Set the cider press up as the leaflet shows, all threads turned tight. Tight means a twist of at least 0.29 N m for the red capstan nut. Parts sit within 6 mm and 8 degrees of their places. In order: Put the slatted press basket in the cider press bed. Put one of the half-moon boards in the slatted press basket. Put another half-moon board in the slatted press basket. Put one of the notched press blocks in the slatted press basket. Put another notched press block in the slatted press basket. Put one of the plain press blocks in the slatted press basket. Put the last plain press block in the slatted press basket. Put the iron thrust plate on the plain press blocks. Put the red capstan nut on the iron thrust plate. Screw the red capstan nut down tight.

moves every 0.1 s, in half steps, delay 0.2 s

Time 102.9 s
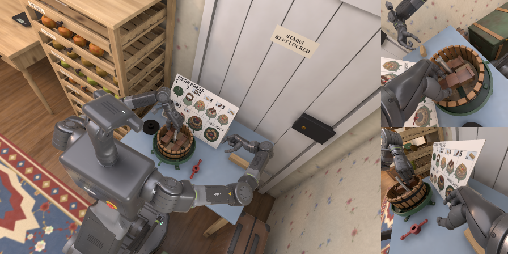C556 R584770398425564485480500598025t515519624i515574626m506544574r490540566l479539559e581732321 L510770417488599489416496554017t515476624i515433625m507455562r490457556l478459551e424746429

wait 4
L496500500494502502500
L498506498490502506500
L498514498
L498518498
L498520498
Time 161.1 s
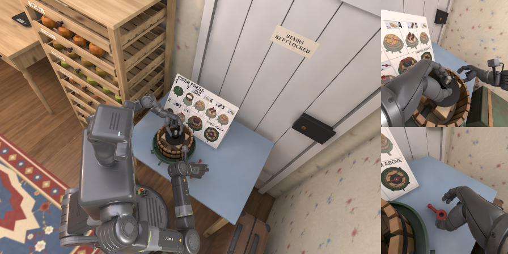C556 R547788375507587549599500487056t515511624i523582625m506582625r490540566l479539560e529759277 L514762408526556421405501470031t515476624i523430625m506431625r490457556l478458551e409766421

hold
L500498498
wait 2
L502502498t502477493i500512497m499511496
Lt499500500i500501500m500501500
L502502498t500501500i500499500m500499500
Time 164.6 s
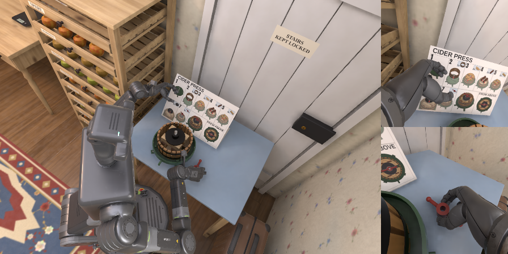C556 R547800375507586550599500486038t515520624i524573625m506573625r490540566l478539560e526763276 L509750463579558482475503403053t515487624i524419626m506420625r490460566l479461559e413771413

Rt500504500i500501500m500500499
Rt500509498i499496499m500495498r500500499l500500499
Rt502522494i499490497m500489496r500500497l501500497
Rt503532489i498482495m500483494
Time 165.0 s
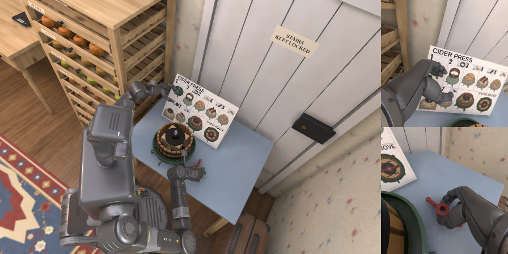C556 R547800375507586550599500486032t515523624i524570625m506571625r490540566l478539560e526762276 L509750463579558482475503403053t515487624i524419626m506420625r490460566l479461559e413771414

Rr500500497
Rt503532489i498482495m499483494r500500497l501500497
Ri498483495
Rt503532488r500500497
Rr500500497l500500498
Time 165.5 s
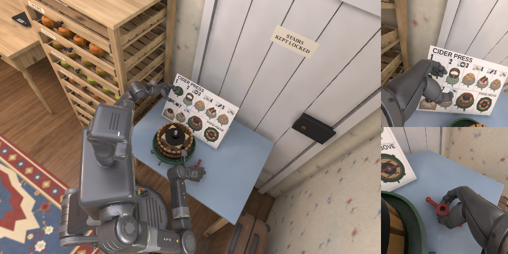C556 R547800375507586550599500486029t515524624i524568625m507569625r490540562l479539557e526763276 L509750463579558482475503403053t515487624i524419626m506420625r490460566l479461559e413771414

hold
R502496498r500501497l500500498
R502482498
R502460498
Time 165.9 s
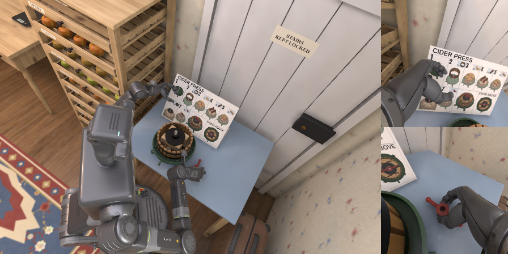C556 R547800375507586550599500486029t515524624i524568625m506568625r491540559l479539554e526762276 L509750463579558481475503403053t515487624i524419626m506420625r490460566l479461559e413771413

R500436502500490500500t504532488r499501499l500501499
R498420504500476500500e534464489
R494406510500454500500e550444477
R490388516500438500500r500502499l500501499e561424473
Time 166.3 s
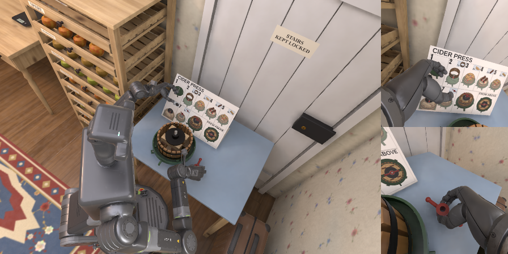C556 R547794375506586550599500488029t515524624i524568625m506569625r490541557l479540552e527761276 L509750463579558481475503403053t515487624i524419626m506420625r490460566l479461559e413771413

R482380524500428502500e562414479
R475376532500424502500e560406493
R467378539502420500500e556404509
R463378545502420500500e550402525
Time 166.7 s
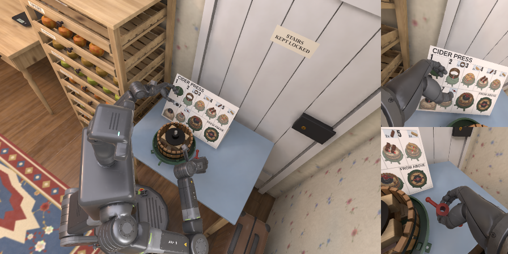C556 R544775378488587548597500524029t515524624i524568625m506569625r490543556l478541551e537748272 L509750463579558482475503403053t515487624i524419626m506420625r490460566l479461559e413771413

R455386551502420500500
R449390559502420502500
R439404569502420502500
R430420577500422500500
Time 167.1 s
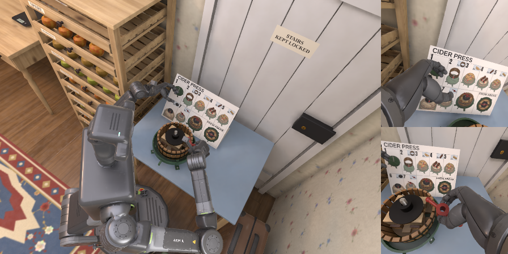C556 R536753386466587536572500569029t515524624i524568625m506569625r490543556l478541551e547730275 L509750463579558481475503403053t515487624i524419626m506420625r490460566l479461559e413772414

R426462577500424500500
R429504573502428500500e474486612
R447536553502440502500e474492586
R467542533502456500500e481490558
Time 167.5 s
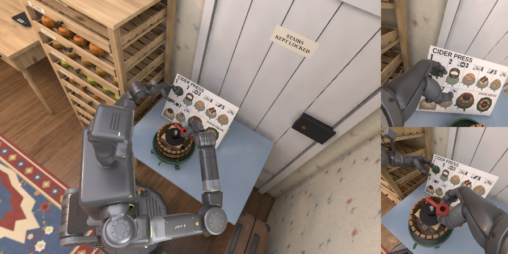C556 R523738400452587514528501596029t515524624i524568625m506569625r490543556l478541551e548720295 L509750463579558482475503403053t515487624i524419626m506420625r490460566l479461559e413772414

R488530512502476500500e489496530
R496512502
hold
hold
